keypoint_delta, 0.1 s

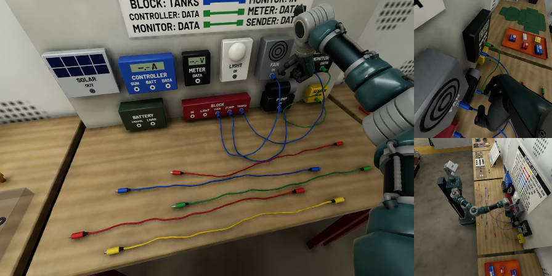R 295 316 639, -39 86 34, 92 34 20, 15, tips 17 26 106, 17 69 108, 6 43 72, -10 40 62, -21 39 56. Base. Head -12 45. Camera 521, 0 71 71, 100 0 0

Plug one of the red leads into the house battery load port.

R509494498518517477510509481t500500500i500500500m500501502r500501504l501500502 B500500500
